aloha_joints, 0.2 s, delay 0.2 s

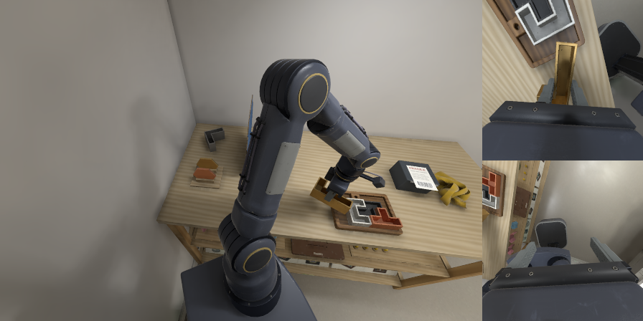R joints -9 9 14 78 -21 101 21, 398 -200 1263, 0 0 -100, 0 -100 0, 110. L joints 5 23 -2 109 -26 49 -47, 423 277 972, 0 0 -100, -84 -54 0, 32. Torso joints 560. Base. Head 69 50. Camera 0 72 1569, 23 60 -77, 93 -36 0
[0.081, 0.393, -0.038, 1.901, -0.453, 0.857, -0.815, 0.29, -0.157, 0.150, 0.251, 1.365, -0.364, 1.763, 0.363, 1.00, 0.560, 0.000, 0.000, 0.000, 1.202, 0.872]

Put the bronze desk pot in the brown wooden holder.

[0.139, 0.482, 0.094, 1.773, -0.506, 0.926, -1.326, 0.18, -0.157, 0.150, 0.251, 1.366, -0.364, 1.763, 0.363, 1.00, 0.560, 0.000, 0.000, 0.000, 1.202, 0.871]
